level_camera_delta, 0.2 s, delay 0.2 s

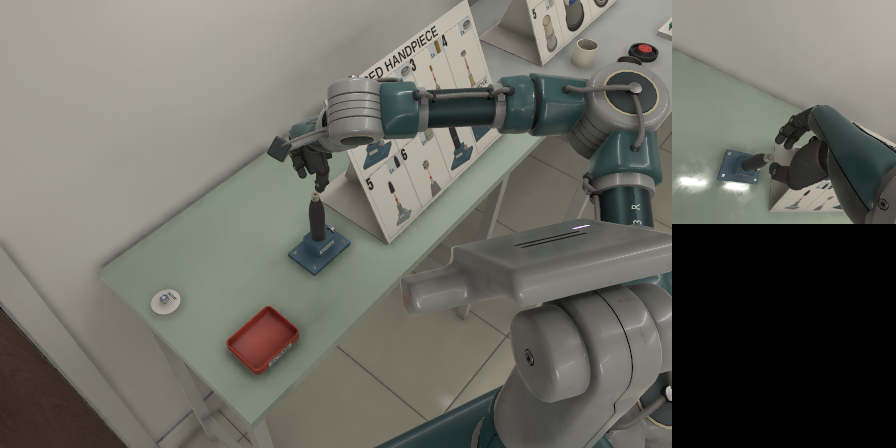R -54 658 643, 0 100 0, -52 0 86, 26, tips 15 26 124, 24 66 125, 6 67 125, -10 40 67, -21 39 59. Base. Camera 864, -2 77 64, 100 3 0

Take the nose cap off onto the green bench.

R501519502500500500498t500502499i500499499m500499499r500500499l500499500 B500500500
